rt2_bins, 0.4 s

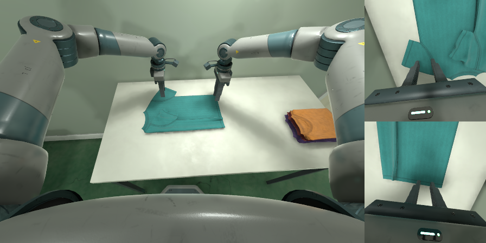R 665 -197 57, -10 -1 -99, 99 6 -11, 33. L 703 114 54, 0 0 -100, -100 -6 0, 39. Base. Head 0 57. Camera 127 0 635, 54 0 -84, 0 -100 0

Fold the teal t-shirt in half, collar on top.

0 143 129 124 128 118 128 190 153 129 127 128 129 128 189 128 128 128 128 128
